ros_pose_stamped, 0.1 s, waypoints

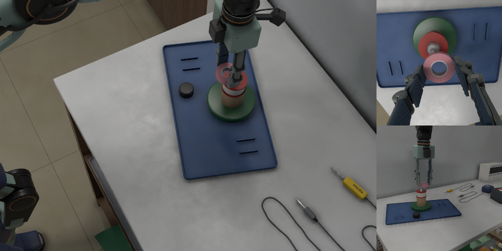R 675 -5 165, -1 0 -100, 0 -100 0, 49. Camera 320 -605 1143, 20 44 -87, 93 -36 3
pose: {position: {x: 0.6746, y: -0.0054, z: 0.1652}, orientation: {x: -1.000, y: -0.002, z: 0.006, w: 0.000}}
gripper: {position: 0.0495}

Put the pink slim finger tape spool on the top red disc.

pose: {position: {x: 0.6894, y: -0.0028, z: 0.1643}, orientation: {x: -1.000, y: -0.002, z: -0.001, w: -0.002}}
gripper: {position: 0.0416}
